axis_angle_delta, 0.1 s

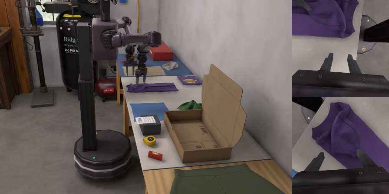R 326 -21 70, -3 -3 -100, 67 74 -4, 92. L 259 146 82, 0 -21 -98, -100 0 0, 40. Base. Camera 10 -1992 902, 16 89 -43, 99 -16 4

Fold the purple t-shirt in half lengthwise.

right position: -0.3 -0.2 0.0; rotation: 0.07 -0.01 -1.00 6.5; gripper: 7.6
left position: 0.0 0.0 0.0; gripper: 3.7
base: 0.0 0.0 0.0
